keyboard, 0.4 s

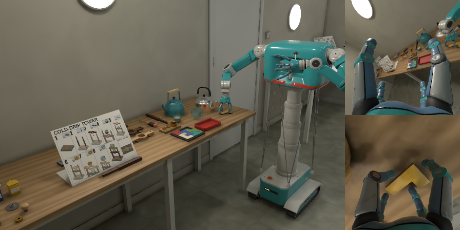R 381 844 2245, 0 100 2, 62 1 -79, 43, tips 0 -28 124, 58 0 123, 0 29 123, -58 0 123. L 629 418 1842, -93 14 34, 34 1 94, 126, tips 0 73 123, 73 0 123, 0 -73 123, -73 0 123. Base. Camera 864, -2 36 93, 100 4 0

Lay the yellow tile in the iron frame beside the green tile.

R> f5
